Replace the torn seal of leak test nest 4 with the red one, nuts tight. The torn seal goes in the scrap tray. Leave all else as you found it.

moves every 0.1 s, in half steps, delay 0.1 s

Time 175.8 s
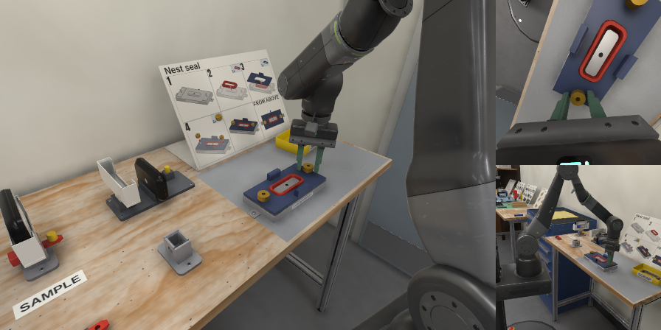C532 R542603408500600500402500522034e550479342

hold
R500498498502500500466
hold
hold
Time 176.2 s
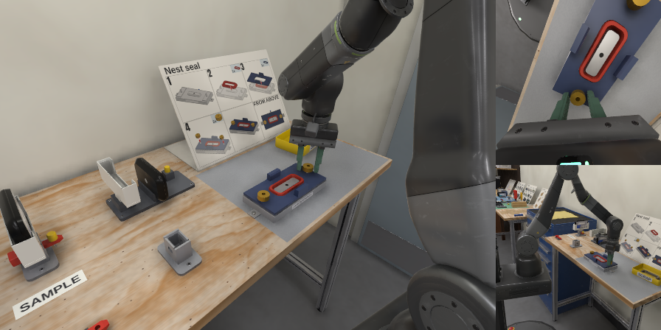C532 R542603408500600500402500522034e550479342

hold
hold
hold
R500498498500506500500
R500498498500534500500
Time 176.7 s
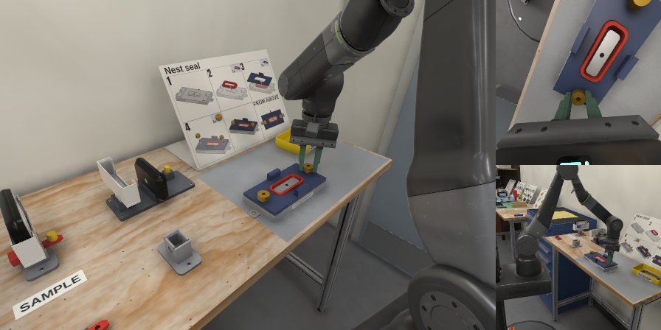C532 R542603408500600500402500522025e550479342

R500498498500566500500
R500498498500592500500
R500498498500608500500
R498498498500616500500
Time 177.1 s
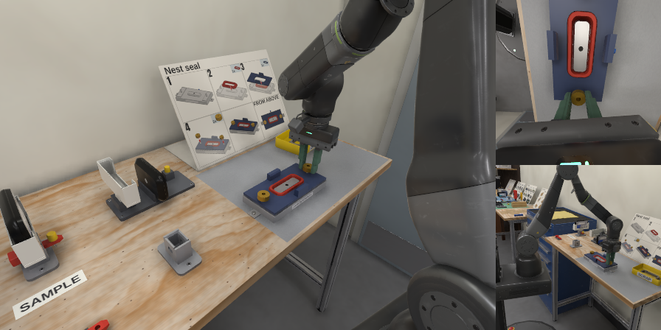C532 R542603408500600500428500570025e550479342

R498498498500618500500
R500498498500618500500
R500498498500616500500
R500498498500616500500
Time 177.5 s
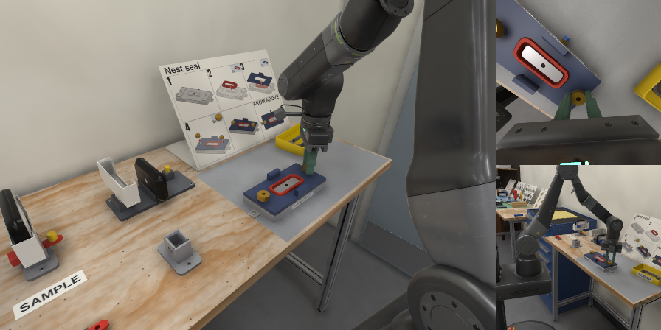C532 R542603408500600500509500600025e550479342

R500498498500618500500
R500498498500618500500
R500498498500618500500
R500498498500618500500
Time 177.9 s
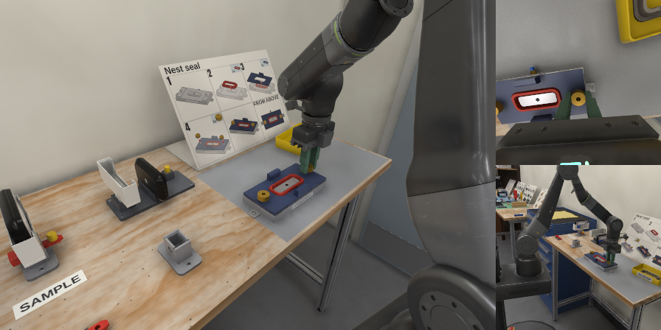C532 R542603408500600500576500565025e550479342

R500498498500618500500
R500498498500618500500
R500498498500618500500
R500498498500618500500
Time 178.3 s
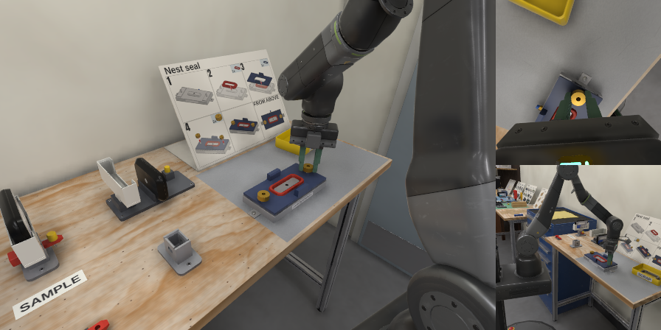C532 R542603408500600500595500470025e550479342

R500498498500618500500
R500498498500616500500
R500498498500616500500
R500498498500618500500
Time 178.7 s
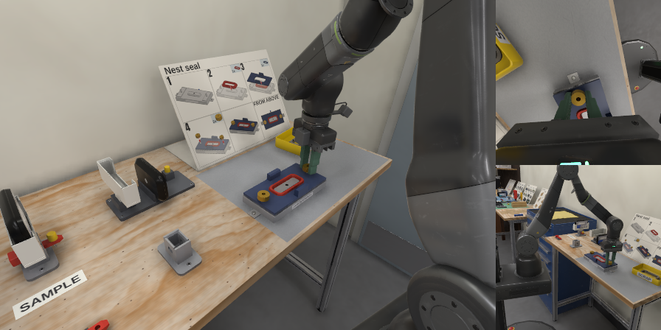C532 R542603408500600500537500407025e550479342

R500498498500618500500
R500498498500618500500
R500498498500616500500
R500498498500602500500
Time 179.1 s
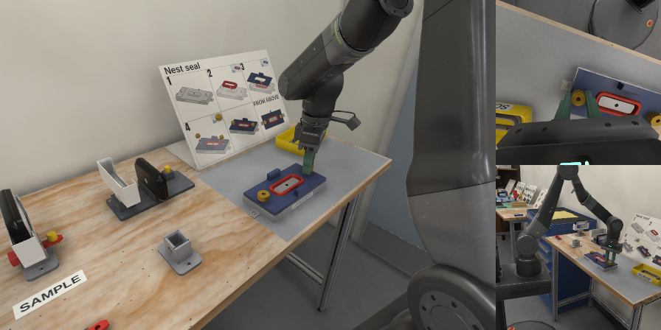C532 R542603408500600500451500413025e550479342

R500498498500580500500
R500498498500546500500
hold
hold
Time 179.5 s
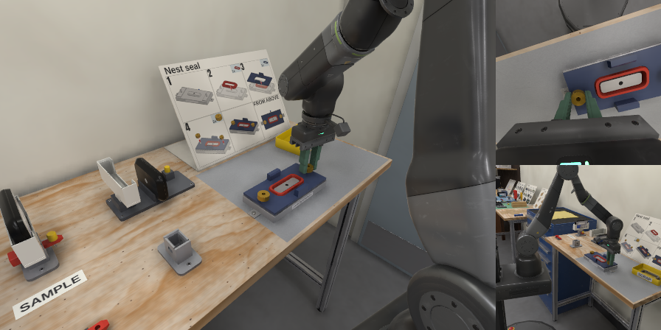C532 R542603408500600500416500446025e550479342

hold
R500498498500500500510
R500498498500500500509
hold
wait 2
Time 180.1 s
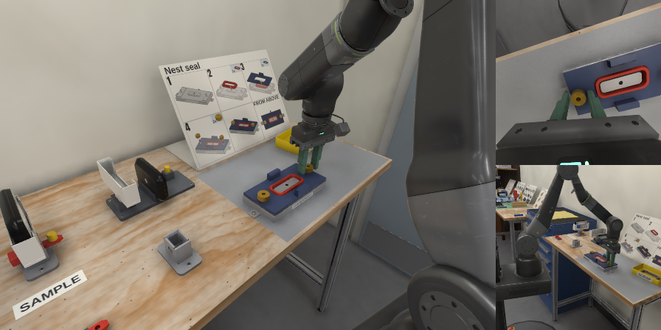C532 R542603408500600500416500446035e550479342

hold
R500500498500482500500
R500500498500452500500
R500498498500420500500
R500498498500398500500
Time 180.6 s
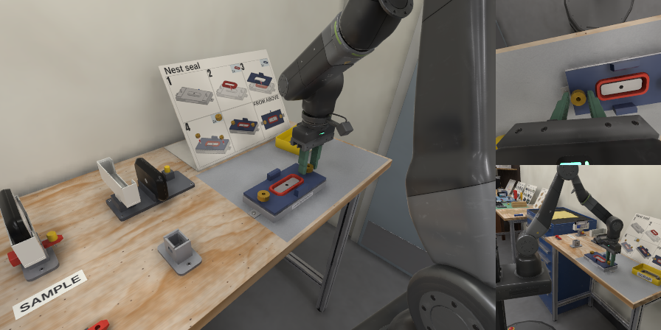C532 R542603408500600500426500433034e550479342

R500498498500386500500
R500498498500382500500
R500498498500382500500
R500500498500384500500
